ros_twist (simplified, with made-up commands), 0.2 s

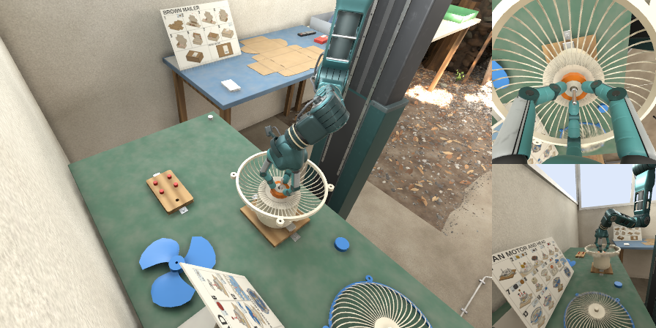R 315 123 930, -1 0 -100, -83 56 1, 29, tips 0 -22 153, 20 11 154, -20 12 153. Base. Camera 680 480 1479, -41 -60 -69, -85 52 5

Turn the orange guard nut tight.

twist: {linear: {x: 0.001, y: -0.001, z: -0.012}, angular: {x: -0.01, y: 0.01, z: 2.12}}
gripper: {position: 0.029}
thumb: {thumb_x: 0.000, thumb_y: 0.000, thumb_z: 0.000}
index: {index_x: -0.003, index_y: -0.001, index_z: -0.006}
middle: {middle_x: 0.008, middle_y: -0.001, middle_z: -0.001}
cmd_vel: {linear: {x: 0.000, y: 0.000}, angular: {z: 0.00}}
